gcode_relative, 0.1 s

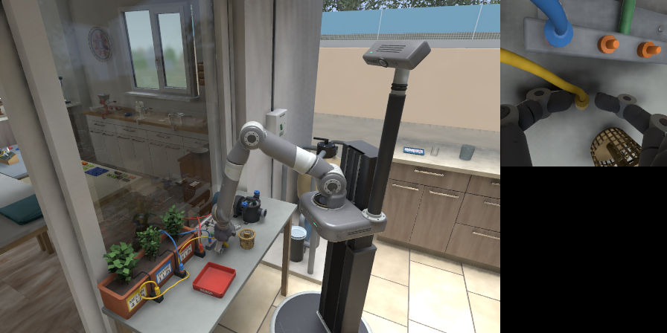R 495 -246 19, -6 -34 -94, -63 -72 30, 26, tips 0 -26 158, 30 125 157, 0 24 160, -30 124 157. Base. Camera 695 963 1018, -25 -88 -41, -96 28 -1

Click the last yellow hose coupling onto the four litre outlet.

G4 P0
